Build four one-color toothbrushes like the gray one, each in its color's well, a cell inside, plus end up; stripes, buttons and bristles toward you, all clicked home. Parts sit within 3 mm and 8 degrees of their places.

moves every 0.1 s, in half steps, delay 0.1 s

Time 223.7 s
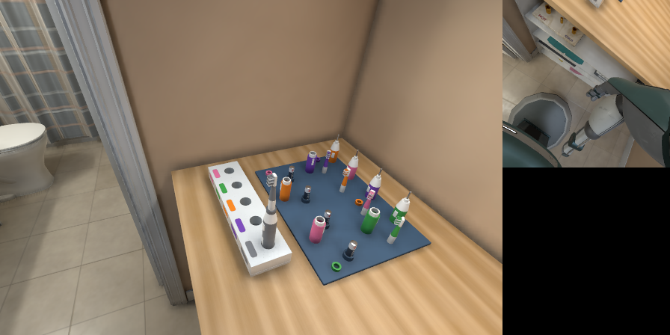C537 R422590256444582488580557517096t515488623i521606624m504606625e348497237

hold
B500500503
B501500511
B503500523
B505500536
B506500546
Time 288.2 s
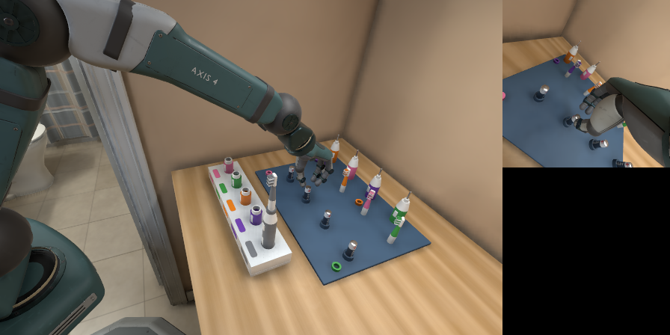C537 R536602373500600500592500540020t515529624i521564625m504564625e440508326

R500518500i500495500m500495500
Rt500503500i500495500m500495500
Ri500495500m500495500
Rt500503500i500495500m500495500
Rt500498500i500500499m500495500
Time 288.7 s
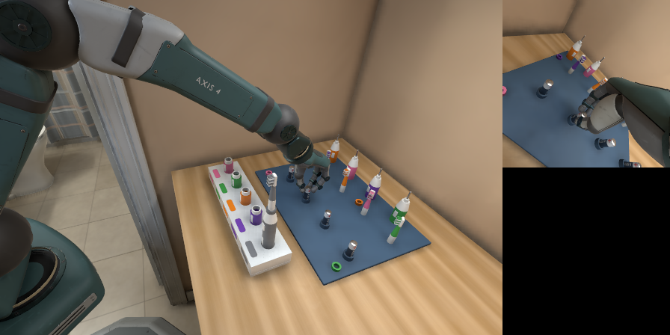C537 R536606373500600500592500540009t515533624i521557626m504557625e441509327

Rt500502500i500498499m500500499
Rt500507498i499496498m500500499
hold
R500490500i500495499m500499499
R500474500i500495499m500498499
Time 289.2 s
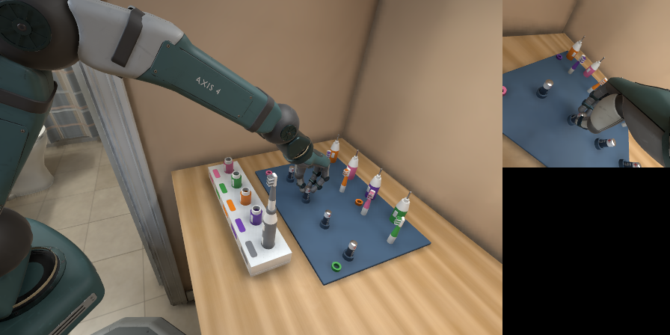C537 R536606373500600500592500540007t515534624i521556625m504556625e441509327

R486462504500498500500
R464456513500494500500
R439458526500490500500t501506498
R418466535500488500500
R406474539500486500500
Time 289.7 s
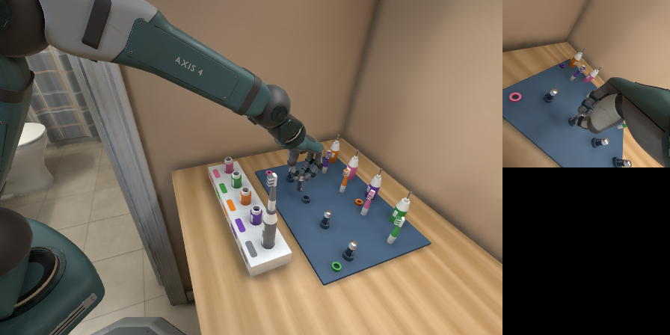C537 R526595376500600500589500545007t515534624i521556626m504556625e430503324

R405478541500484500500t502507498i499494498
R403480542499482501500t502508498m500497499
R402480544499482501500
R402478544500482503500
R403478542501480501500i500493497
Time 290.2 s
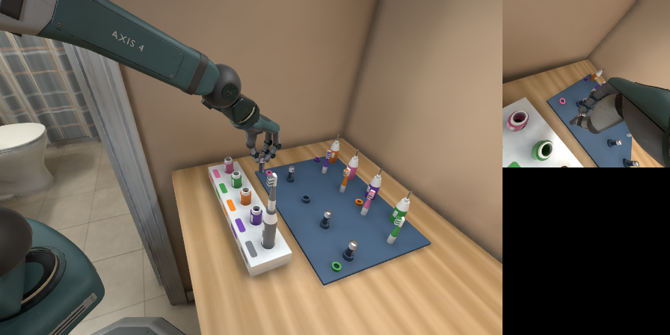C537 R501589386501600500581500559006t515534624i521555626m504556625e414497320

R416482538500482500500
R435486531499486501500
R459492522500492503500
R481496512
R493498505
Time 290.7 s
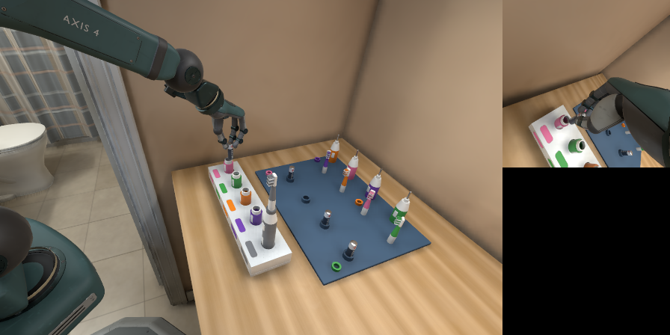C537 R484586393500600500573500568006t515534624i522555625m504555625e406496316

R497500503500498500500
hold
hold
R499500504503500500500
R498500506
